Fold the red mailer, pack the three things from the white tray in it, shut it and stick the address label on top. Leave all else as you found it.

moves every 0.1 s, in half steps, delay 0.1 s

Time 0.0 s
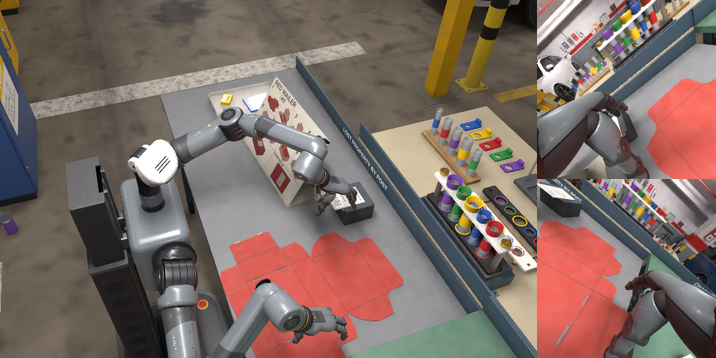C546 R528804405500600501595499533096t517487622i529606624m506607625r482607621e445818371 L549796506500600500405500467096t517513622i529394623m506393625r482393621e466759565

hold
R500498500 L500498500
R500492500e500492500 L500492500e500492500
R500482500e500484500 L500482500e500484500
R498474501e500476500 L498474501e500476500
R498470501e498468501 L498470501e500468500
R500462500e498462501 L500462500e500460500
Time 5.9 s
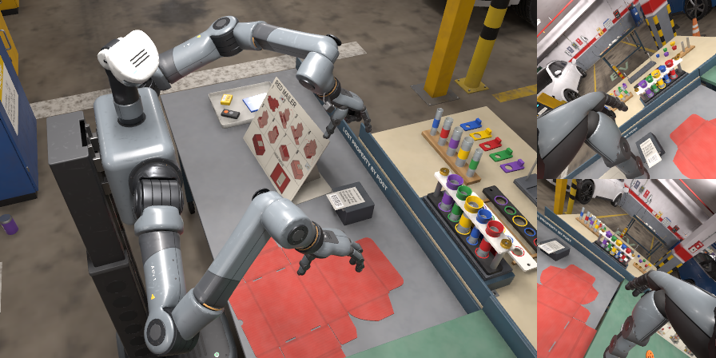C546 R528724405500600501595499533095t517487622i529606624m506592624r483598622e445739371 L549716506500600500405500467071t517513622i529395624m506456575r487460567e466679565

Rm500464457r503450449
Rm500486472r501476457
hold
Rm500499495r500499493
Rr500501495
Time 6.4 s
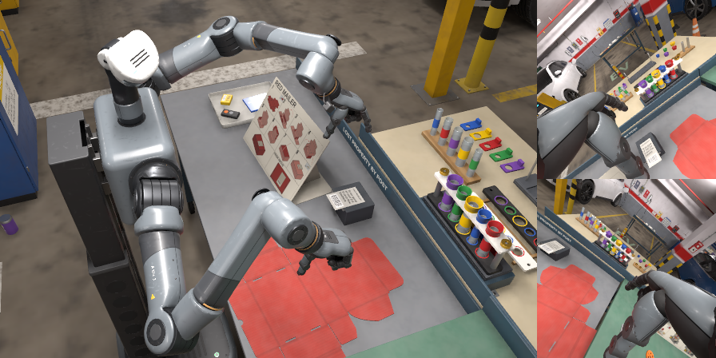C546 R528724405500600501595499533071t517487622i529605624m506544579r487540571e445739371 L549716506500600500405500467071t517513622i529395624m506456575r487460567e466679565

L499502498498500501500
Rr500501498 L499506489493502499500
L499512478484502500500
L499520462475502500500
L497526446466504501500e507524508
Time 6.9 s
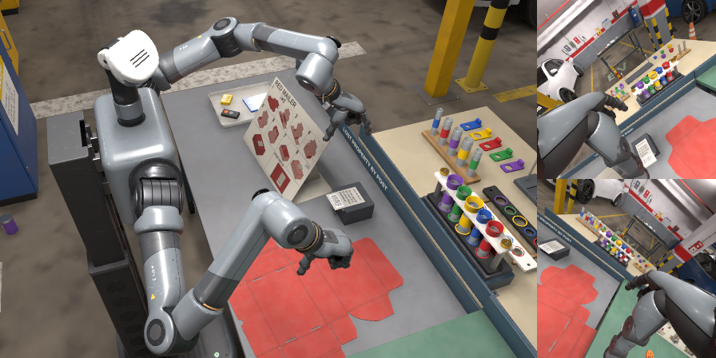C546 R528724405501600501595499533071t517487622i529605624m506544576r487541567e445739371 L548718502499600491405497468071t517513622i529395624m506456575r487460567e467682566

L494526432455504502500e506528510
L488522422446502505500e506540515
L483514413436500508500e508550514
L480502408424496513500e505556518
L481486410415492516500e504566519
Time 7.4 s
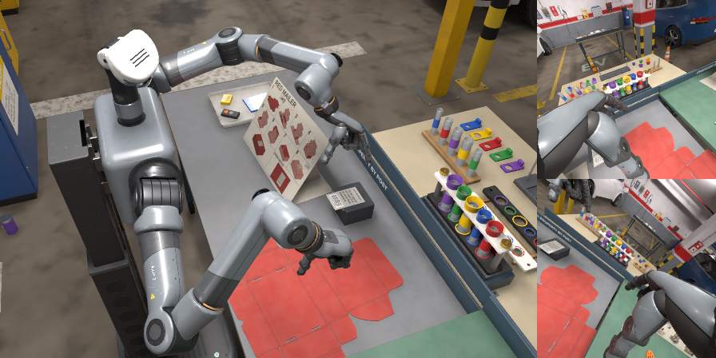C546 R528724405501600501595499533071t517487622i529605624m506544576r487541567e445738371 L545723480494584446406478476071t517513622i529395624m506456575r487460567e469693569

L482466419406488521500e500570521
L485446433398482527500e497576523
L494430453393476535500e494578517
L504424479389474544500e488584516
L516424507382470555500e485586513
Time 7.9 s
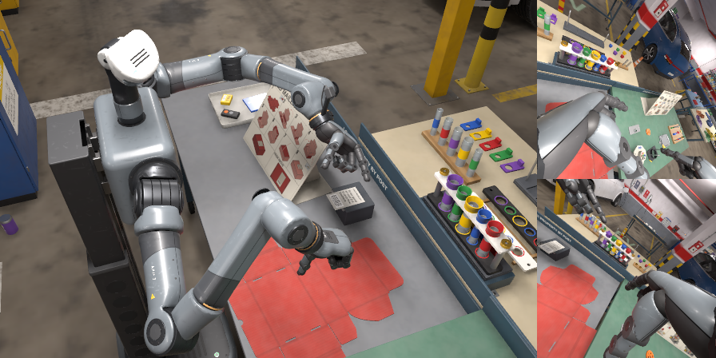C546 R528724405500600501595499533071t517487622i529605624m506544576r487541567e445738371 L542707460497507400419442498071t517513622i529395624m506456575r487460567e468712574

L527438531377468567500e481592506
L536464551377470579500e479588500
L544498567375470588500
L549534578377470595500
L547570584375470596500e469584485
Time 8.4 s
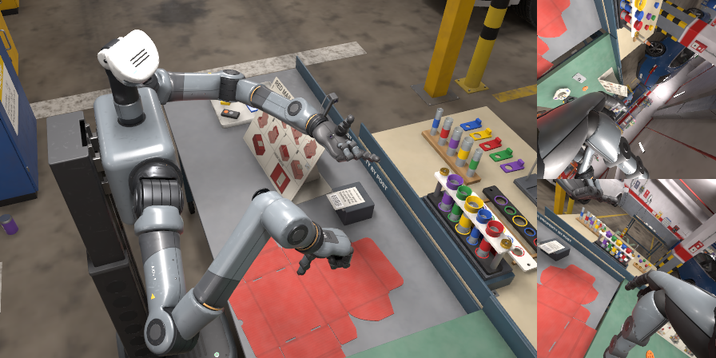C546 R528724405500600501595499533071t517487622i529605624m506544576r487541567e445739371 L553695474552430451462430561071t517513622i529395624m506456575r487460567e462734575

L540606588376468597500e464582481
L525634582381466594500e462576482
L506658572385462592500e461570480
L485672559393458588500e460564481
R500498500 L463676544401454585500e459558480
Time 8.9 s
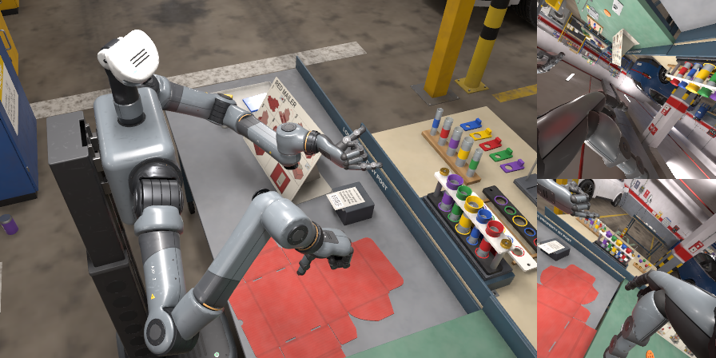C546 R528724405500600501595499533071t517487622i529605624m506544576r487541567e445738371 L562730498595495530469499595071t517513622i529395624m506456575r487460567e452753570

L442670528413452581500e460552479
L427658513423452575500e460546479
L414644502435452571500e463540479
L408624495445456565500e466536480
L408606492454458558500e467530482
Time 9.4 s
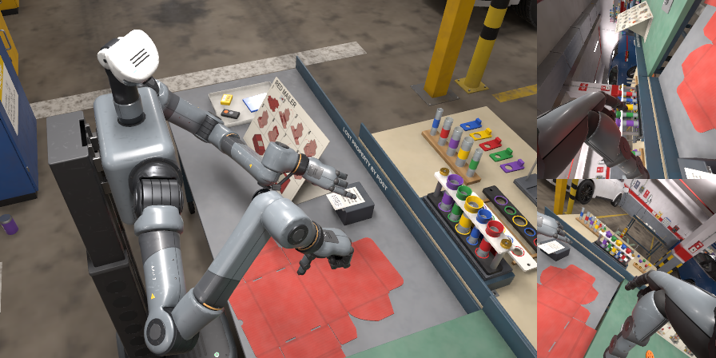C546 R528724405500600501595499533071t517487622i529605624m506544576r487541567e445738371 L542776503550579536423521560071t517513622i529395624m506456575r487460567e441766565

L415584488464462550500e472524483
L423566486474468544500e480520484
L433552487480474539500e483516486
L448536490486480528500e485512490
L464522493490486519500e489508492
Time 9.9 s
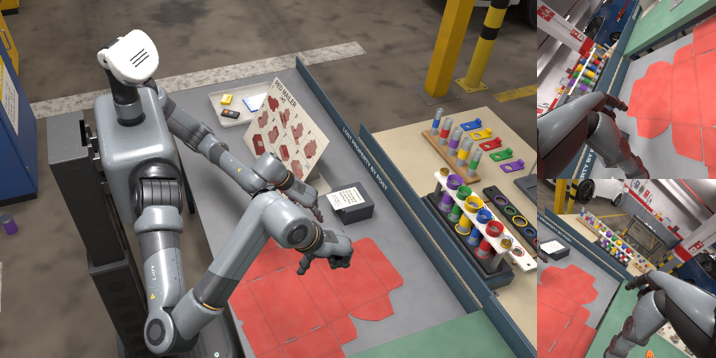C546 R528724405500600501595499533071t517487622i529605624m506544576r487541567e445738371 L520796500503598519405498530071t517513622i529395624m506456575r487460567e435771561

L477512497495492512500e495504496
hold
hold
hold
hold
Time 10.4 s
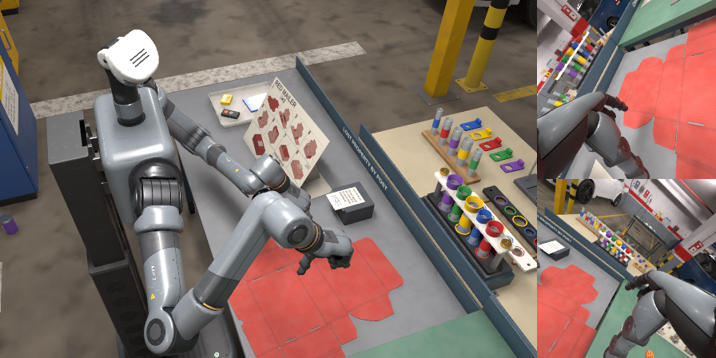C546 R528724405500600501595499533071t517487622i529605624m506544576r487541567e445738371 L515799499495599516404491525071t517513622i529395624m506456575r487460567e434771561

R512552514496490500500t500502501i499494502 L500500500
R525604525493482499500t500507502i499487502
R533626530493478499500t500511502i499485500
R533626530493478499500t500510501
R533628530493478499500t500510499i500498500
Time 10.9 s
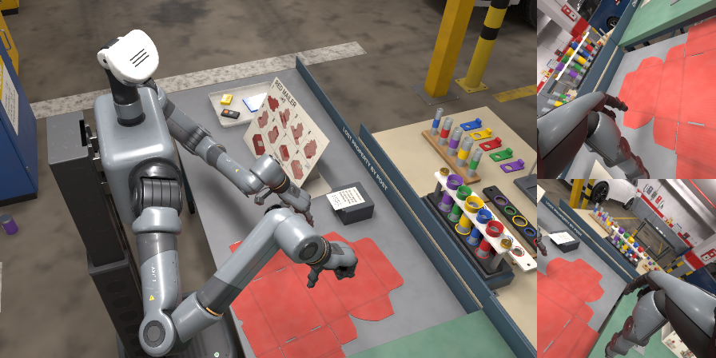C546 R534748410500600495589502546053t517497624i527589624m506544575r487541567e441744373 L515799499495599516404491525071t517513622i529395624m506456575r487460567e434771561

R530626529493476499500t500503499i500500499 L501504502t500497501i499508502
R530626529490476499500t500504499 L506526506t500492502i499513502
R531624531492478498500i500499499 L509550508t500488502i499515500
R533622530493480499500 L511560512t500490501i500505500
R531618526493480499500 L511560512i500503499
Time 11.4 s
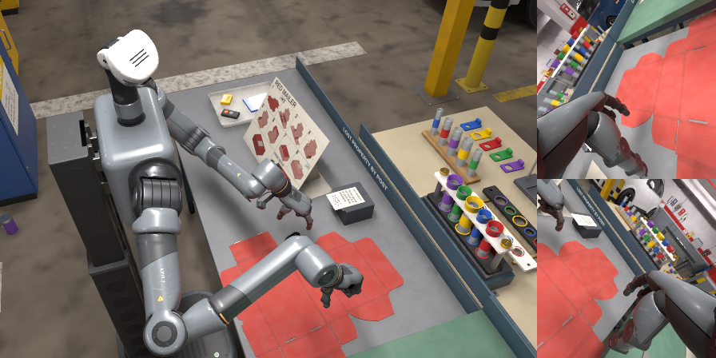C546 R543781418502599488578506563047t517504623i527589624m506544575r487541567e443749376 L517807500495599516404491525053t517502624i528410625m506456575r487460567e432772561

R530610520495484498500 L511560512t500497499i500501499
R527600515496488497500 L510558510t500497499
R526590510496490497500 L510560510t500498500i500503500r500500499
R528584505497492499500 L510556510t500492501i500508500m500501498r500500498
R528574500 L508534507t500498499i500499500m500500499r500500499
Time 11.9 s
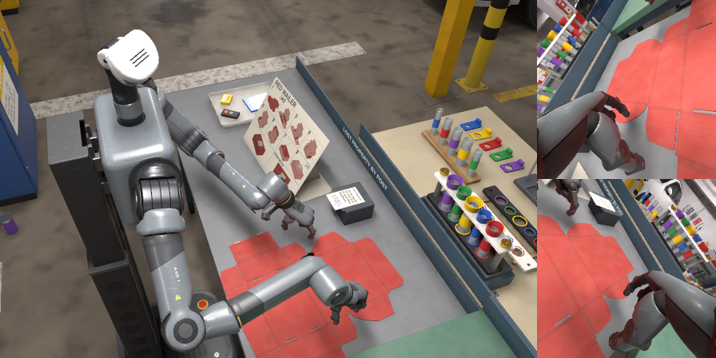C546 R551808421503599484570509571047t517504623i527589624m506544575r487541567e450755382 L520824503495599516404491525046t517497624i527414624m506456575r487460566e431773561

R527568499 Li500498500
R524564498 Lm500500501r500500501
R523558496
R512536498 L498500501
R504512500
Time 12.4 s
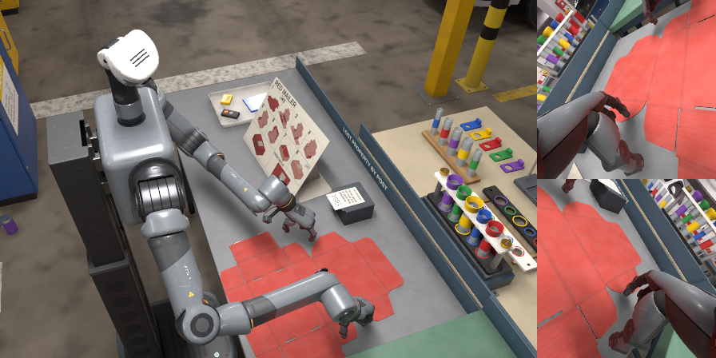C546 R558824420503599484570509571047t517504623i527589624m506544575r487541567e455759388 L521825504495599516404491525045t517496622i527412624m506456575r487460567e431773560

hold
hold
hold
hold
R498516501 L498514497500498500500
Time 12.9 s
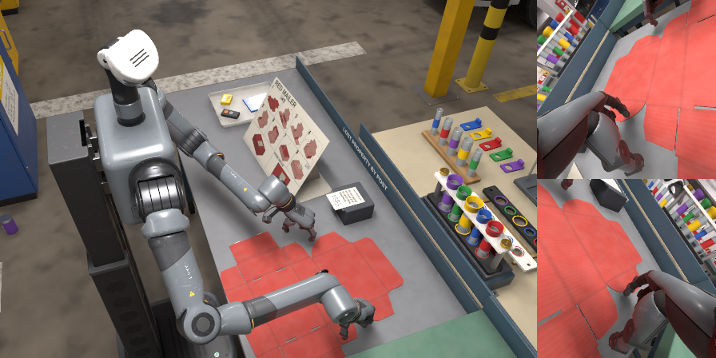C546 R558824420504599484570509571047t517504623i527589624m506544575r487541567e455760388 L521825504495599516404491525045t517496622i527412624m506456575r487460567e431773561

R495532503499498498500 L494530494
R494538501 L493538492
R494534501 L493534492
R497522502 L495522496
hold
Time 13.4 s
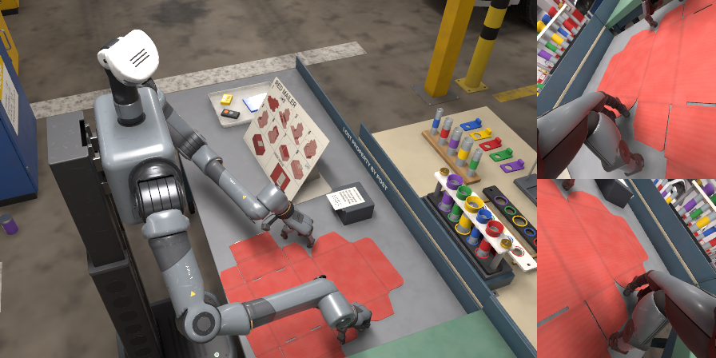C546 R557831421505599484569508572046t517504623i527588624m506544575r487541567e455762390 L519833502495599516403492524045t517496622i527412624m506456575r487460567e429775558

hold
R489504509 L502502495
R477504520 L502502492i500499499
R466504529499504503500 L498502501501504502500
R458504531499508503500 L495502519501508502500e498494524
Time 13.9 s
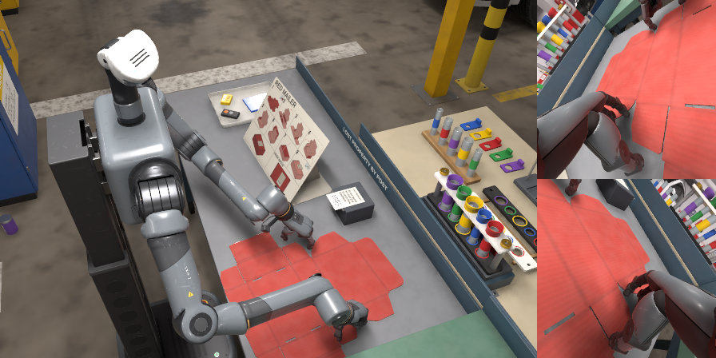C546 R553831424505599484570508571046t517504623i527589624m506544575r487541567e451763390 L519833501495599516404491525046t517496622i527411623m506456575r487460567e429775558

R453502535498512501500 L492502534500512500500e492492539
R450502537498514501500 L492502543500514500500
R448504538501514502500 L492502546501514502500i500501501
R448504538501512502500 L492502546501514502500
R449504536499512503500 L492502543500512500500
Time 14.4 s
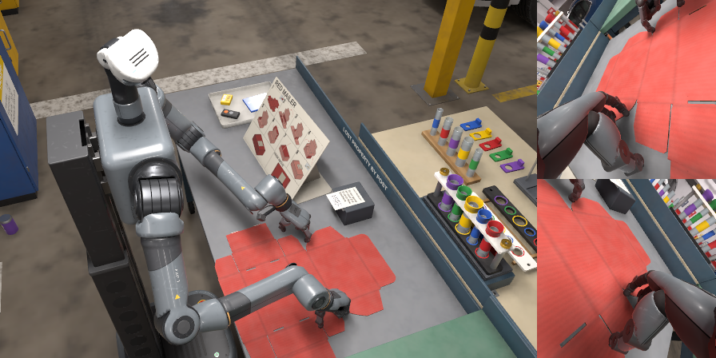C546 R540831434503599484578507562047t517504623i527589624m506544575r487541567e439768392 L517833512498599516407492537046t517496622i528410624m506456575r487460567e426772569

R451504535498514501500 L491502542500512500500
R452502536498514501500 L491502542501514502500
R453502535499512503500 L490502540501512502500i500502500
R456502532499512503500 L491502537501512502500
R453502531499512503500 L491502537501512502500
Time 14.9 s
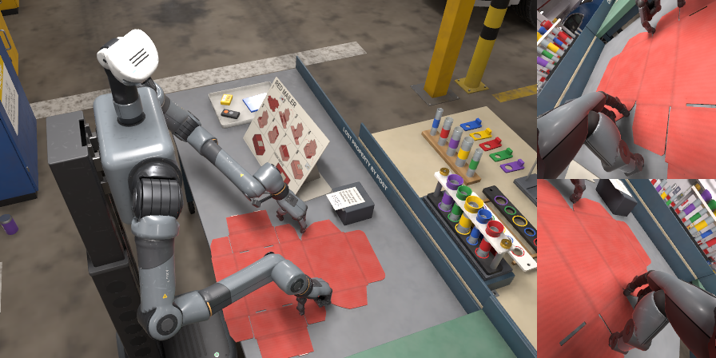C546 R528831443501599484585508552047t517504623i527589624m506544575r487541567e428772399 L515833522500599516412492548046t517496622i527411624m506456575r487460567e423769579

R454502533498512501500 L491502537501512502500
R458498531500510500500 L491498537501510502500
R476478514 L494480531498506501500
R495458498501498502500t500501498 L497458520498504501500t500499498i500503496
R496462497502488503500t500504493 L494458510498504501500t500494492i500508489
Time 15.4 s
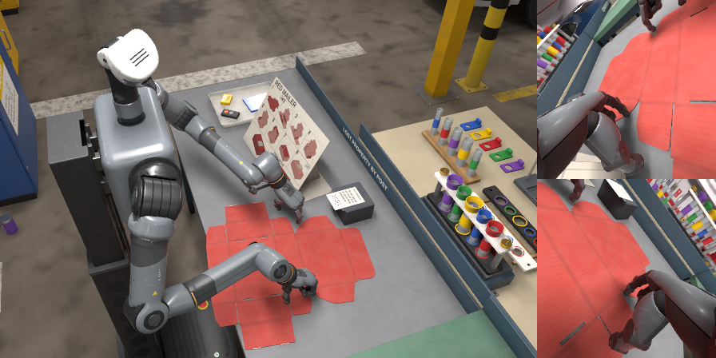C546 R520827448500599484588508547046t517504622i527589624m506544575r487541567e420773401 L513828531501599516417492554044t517496622i527413623m506456575r487460567e420764587

R487474505503476505500t500504493 L485474506497506499500t500490489i499508491
R479486516505468504500t500508500i499490499m500499498r500500499 L475486505495508498500t500489498i499507500m500500498r500500499
R476490523507466505500t500499501i500497497m500500499r500499500 L471490505493508499500t500500499i500499498m500500499r500499500
R476492523507464505500t500503499i500495498 L471492505493508499500t500499494i500501493m500500501r500499500
R478494522507464505500t500512496i499490501m500500498r500500498 L471492502493510499500t500493498i499508497m500500499r500500499
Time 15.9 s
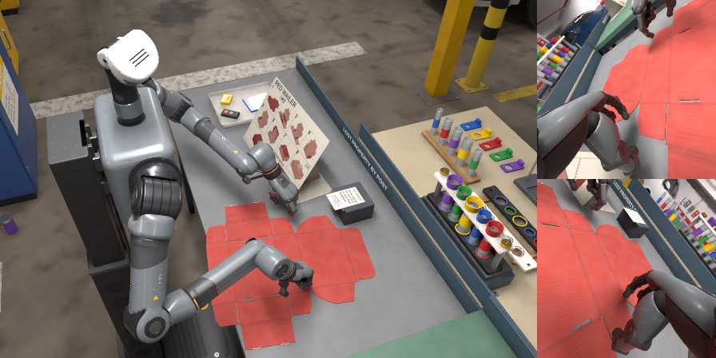C546 R515823452500599488571509570038t517509618i527584622m506544574r487540566e424767392 L507824532503599511420495560032t517487614i527421613m506456574r487459566e415761593

R478496522507464505500t501522494i498479499m500500497r500500497 L471494502493510499500t500503499i500499499m500500501r500501500
R476494523507464505500t500497499i501502496m500500501r500500501e525480475 L470494503494508501500t500500499i500500499
R476492523506464506500t500497502i500503499m500500501r500500501e526482476 L471492505494508501500t501493497i500507495m500500499r500500499
R476494523506464506500t499488499i501511495m500500503r500500502e529480479 L470492503493510499500t500501497i500499498m500499500r500500501e481476524
R476494523507464505500t500493497i501505494m500500501e530480481 L470494503493510499500t500498499i500502498m500500499r500499500
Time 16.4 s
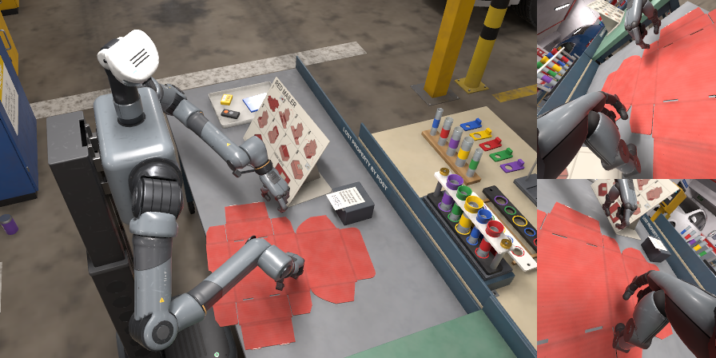C546 R508821459498600493543507590029t517515617i527578620m506544574r487540566e431761385 L499822533504600504426500567023t518481610i526428609m506456574r487460566e409756598

R476494523507464505500t500493499i501506497e532484484 L472494504493508499500t499504498i500494500m500500501r500500501
R475494521507462505500e533486489 L472492504493508499500t500502498
R476494523507464505500 L471492505493510499500
R476496523506468506500 L471496509492512498500
R474500524506472506500 L469500515489512497500
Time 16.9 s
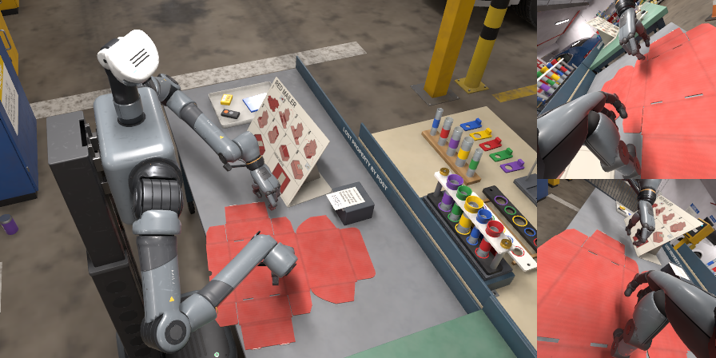C546 R502820465496600498510502599039t517509615i527584617m506544575r487540566e439758382 L491820534505600497433506574029t517485608i527422609m506456575r487460567e403750604

R473506525505478504500 L469508522486516496500
R472510523504484503500 L470512528484520493500
R473514522501490502500 L474514535483520491500
R477516520 L476518539484518493500e506450522
R479516519 L479520540486518492500e491482508
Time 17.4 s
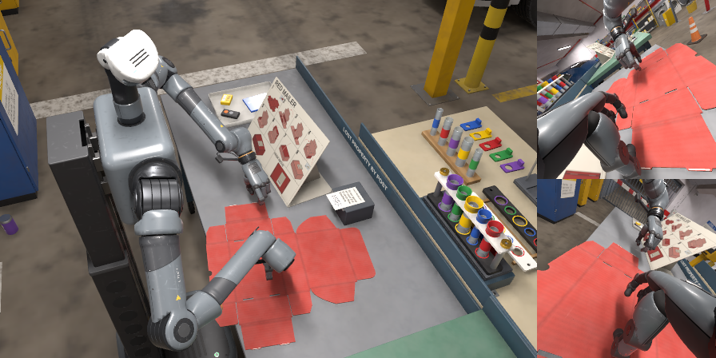C546 R495823471493600500497500600039t517509616i527584617m506544575r487540566e441759384 L483823542510598482446520582030t517485608i527422609m506456575r487460567e402736611

R474518519 L476520539482520489500e468518493
R472518520 L476518539480522488500e461538483
R481512515 L483510523486516492500
L495504507
L500502500
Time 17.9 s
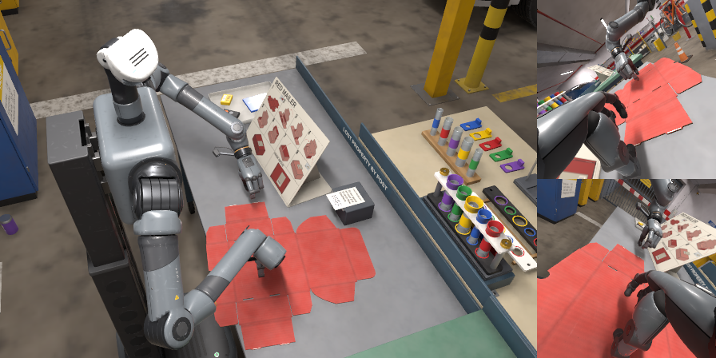C546 R489826475493600500497500600039t517509616i527584617m506544575r487540566e438762386 L479827549515594469460534585030t517485608i527422609m506456575r487460567e396741609

hold
hold
hold
hold
hold
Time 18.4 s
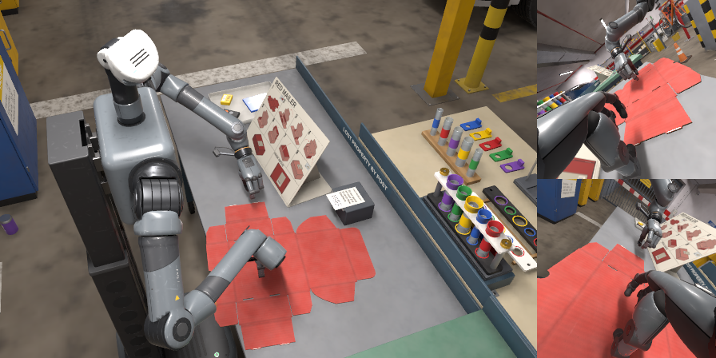C546 R489826475493600500497500600039t517509616i527584617m506544575r487540566e438762385 L479827549514594469460534585030t517485608i527422609m506456575r487460567e396741609

hold
L500498500
R503500501500498500500 L501498502 B499500499
R506500503 L505500504 B497500498
R510500506 L507500505 B494500496
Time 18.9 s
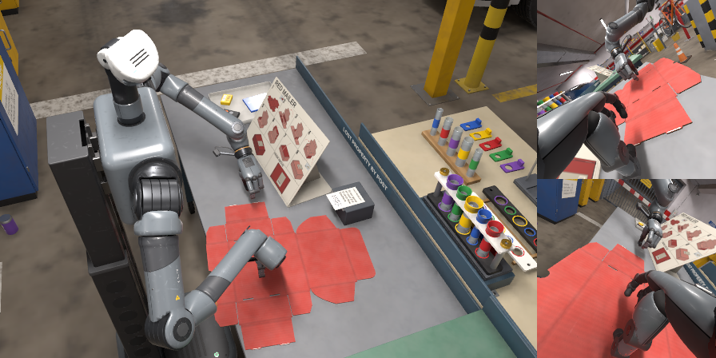C546 R490826475493600500496500600039t517509616i527584617m506544575r487540566e439762386 L479827549514594469460534585030t517485608i527422609m506456575r487460567e396741609

R513500507 L510500506500498500500 B493500495
R514500508 L513500507 B492500494
R518500511502498499500 L515500510 B490500493
R522500515 L519500513500498500500 B488500492
R525500516500498500500 L518498515 B487500492
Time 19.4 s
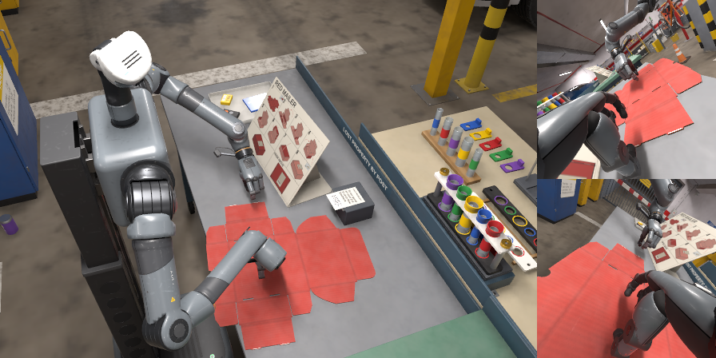C546 R490826474494600500498499600039t517509616i527584617m506544575r487540566e436764386 L480827548514594469461534586030t517485608i527422609m506456575r487460567e396742606

R525500516500498500500 L519498517500496500500 B486500491
R527500519500496500500 L520500519 B486500491
R530500520500496500500 L521500518500496500500 B485500490
R532500521500496500500 L522500520 B484500490
R532500521500496500500 L522500520500496500500 B483500489
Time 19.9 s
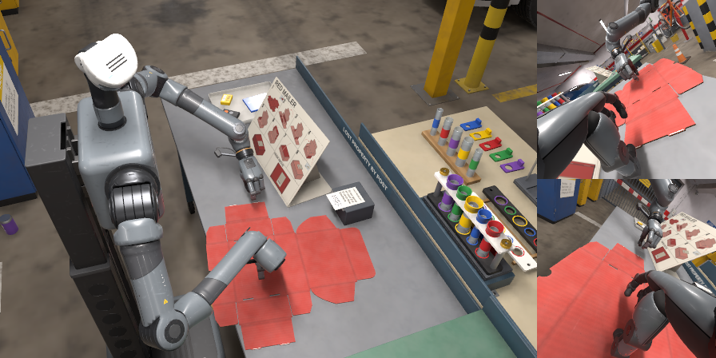C546 R490827473493600500498500600039t517509616i527584617m506544575r487540566e434766387 L480827547513594469461534586030t517485608i527422609m506456575r487460567e395743604

R531500522500496500500 L521498520499496498500 B484500489
R531500522 L519498521499496498500 B484500489
R532500524500496500500 L520500523500496500500 B484500490
R530500525 L522500522500496500500 B485500490
R529500523500496500500 L518500520500496500500 B485500491
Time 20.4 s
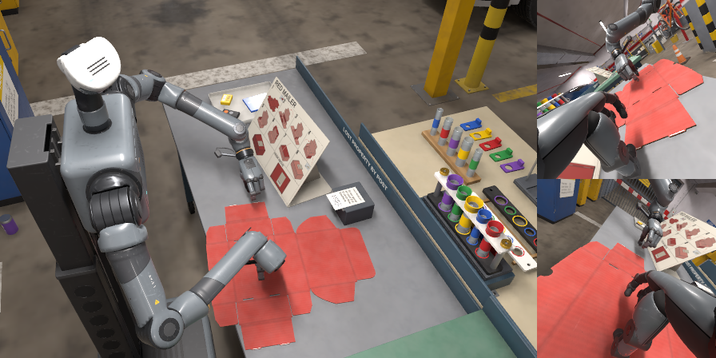C546 R490826473493600500499500600039t517509616i527584617m506544575r487540566e431768389 L480827547514594468462535586030t517485608i527422609m506456575r487460567e393745599

R525500520500496500500e524508526 L515500519500496500500e510496501 B486500491
R524498519501496497500 L515500519500496500500 B487500492
R523498517 L514500517500496500500 B489500492
R521500518500496500500 L512500516 B490500493
R518502515 L509500516500498500500 B491500495
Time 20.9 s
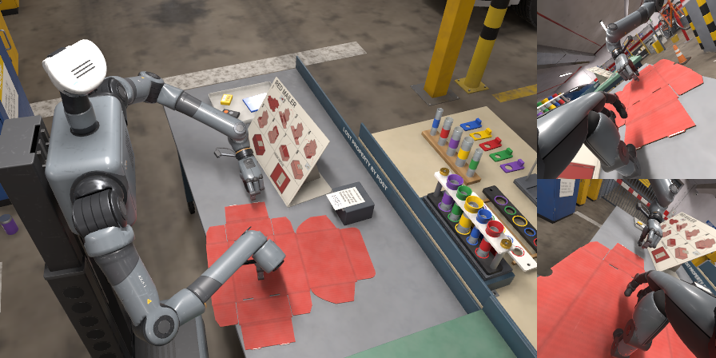C546 R489826473493600500498500600039t517509616i527584617m506544575r487540566e428769392 L480827547514594468462535586030t517485608i527422609m506456575r487460567e392745597

R513500515500498500500 L507500512500496500500 B493500496
R507500512500498500500 L503500510 B495500497
R507500508 L502500508 B496500498
R506500506500498500500 L501500506500498500500
R503500505 L498500505
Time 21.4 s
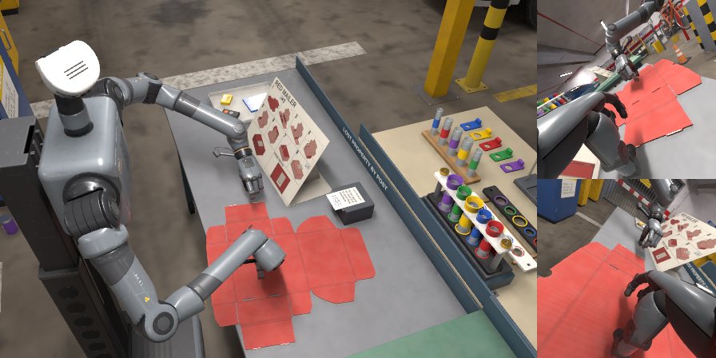C546 R489826474493600500497500600039t517509616i527584617m506544575r487540566e428769394 L479827548514594468461535585030t517485608i527422609m506456575r487460567e391745596

R500500504
hold
L498500501
hold
hold
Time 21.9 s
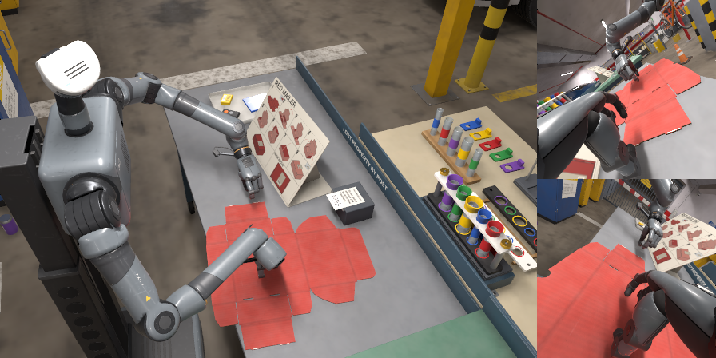C546 R489826475493600500497500600039t517509616i527584617m506544575r487540566e428769394 L479827549515594469460535585030t517485608i527422609m506456575r487460567e390745597

R500502500 L499502498
R502512495500498500500 L496512493500498500500
R503522489500496500500 L492524486500496500500
R504526486500496500500 L492528482500496500500
R503528489500496500500 L492528482500496500500
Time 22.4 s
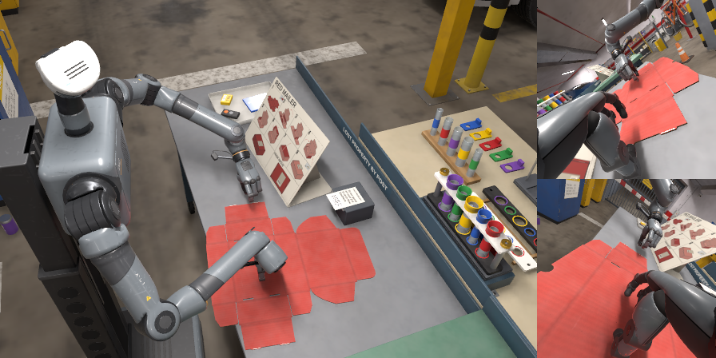C546 R490830473493600500495500600039t517509616i527584617m506544575r487540566e429769395 L477831546515594469458535584030t517485608i527422609m506456575r487460567e390747595

R503528489500494500500 L492528482502496499500
R502526487 L491526484502496499500
R502516492500498500500 L494516490500496500500
hold
Rt499499501
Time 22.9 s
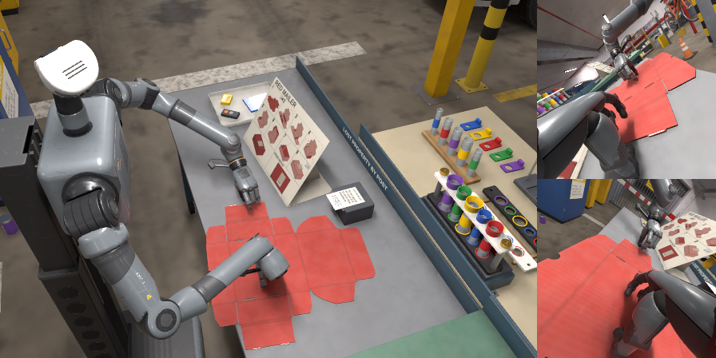C546 R491834472494600500492499600039t518509615i527585617m506544575r487540566e429769396 L476835543517594470456534583029t516485608i527422609m506456575r487460567e389749594

Ri500498500
L501506497
R500518496t498498501 L504504486
R500522496 L504504475t502501501
R499524494 L507502471
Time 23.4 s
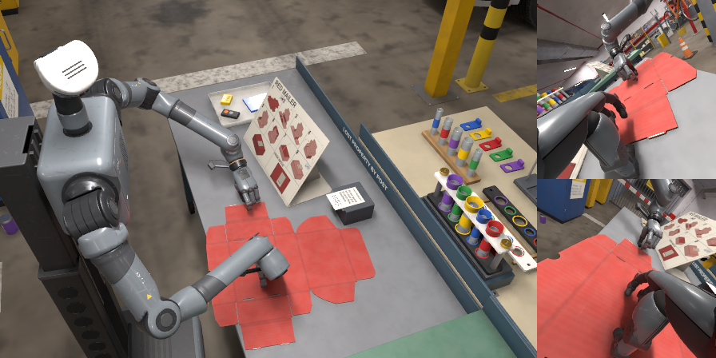C546 R491834472494600500492500600039t518509615i527585617m506544575r487540566e430769396 L476835541516594470456534583030t517485608i527422609m506456575r487460567e389749594

Ri500498501 L507500475t502501500
L506490478
Rt497498502 L508476477e505484509
L509464475t503497499
Rt497500502 L509458467
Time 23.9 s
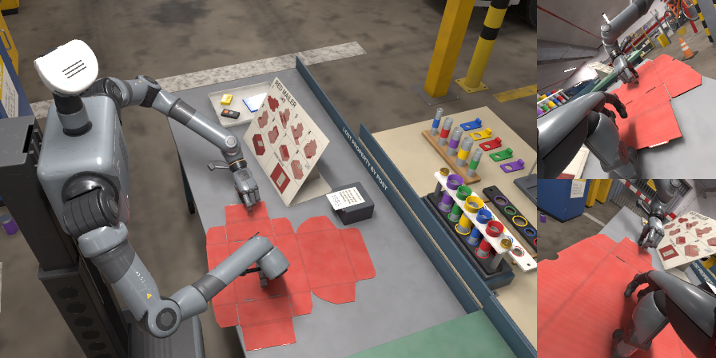C546 R491834471494600499492501600040t517506616i527581617m506544575r487540566e430769396 L476831538516594471456534583033t517489609i527422609m506456575r487460567e390746596

L509458463t502495499
Rt499503501i500504501 L510464460t501495498
Rt500504501 L510472453
Rt500505501i500505501 L512482447
R496526500t501506500i501506501 L514496444t501496499
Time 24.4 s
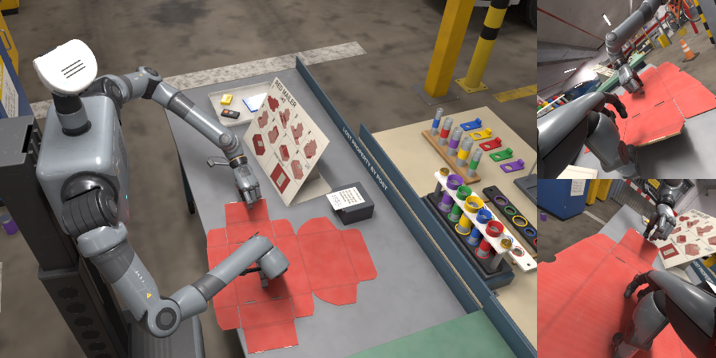C546 R491834471495600498492502600041t515504616i527580617m506544575r487540566e430769396 L478820530517594471456533583029t518484607i527422609m506456575r487460567e393740598

R496526500t501507500i500507501 L512510452
R496526500t502507500 L504518491t500501501e503508496
R495526503t502507500i501506501 L496520537t499504502
Rt502506500 L492516567t499507502
R494518506t502506500 L493504561t499507503i500499501
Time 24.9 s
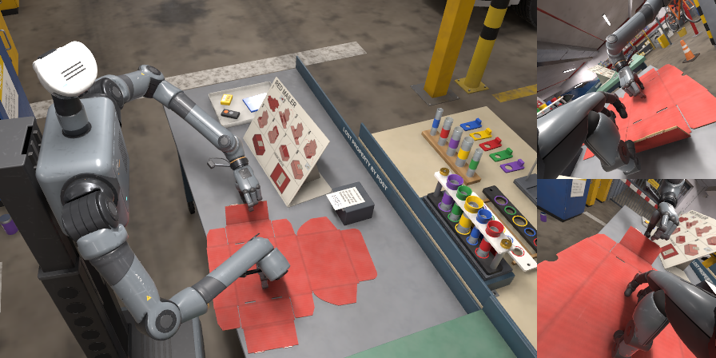C546 R491834470494600498492501600040t516507616i527584617m506544575r487540566e430769395 L477820532516594471456533583028t518483607i527422609m506456575r487460567e392740599

R495482503t502506500 L504478507501502502500t499508508i500495508
R495442496t502505496i500500497 L514460444505504504500t499506507i500495508
R506428469508506498500t500502494i499493494 L521466408514512508500i500496505e576468492
R508446436517510497500t500501494i500493494 L524484392523518512500t500502502e602482473
R512470411523514496500t500502499i500494499 L526494387528520517500t500501501
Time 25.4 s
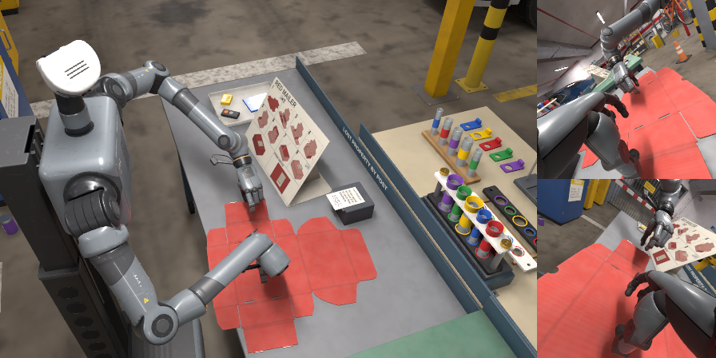C546 R491822465495600505495495600032t517514610i527580612m506544575r487540566e426766387 L481814519508597478461523589038t517491615i527416617m506456575r487460567e404735597

R514486394525518495500t501512498i499486496m500500497r500501498 L525500390526520518500
R515492388525518495500t500502500i500497499m500499500r500501500 L524510399524518514500
R513494389525518495500t500507498i500494497m500500498r500500498 L520526409520514512500
R514500394523516496500t499495498i500506499m500500502r500500501 L515550425511508508500
R514508398519512496500t499495499i500505499 L511570441504504503500
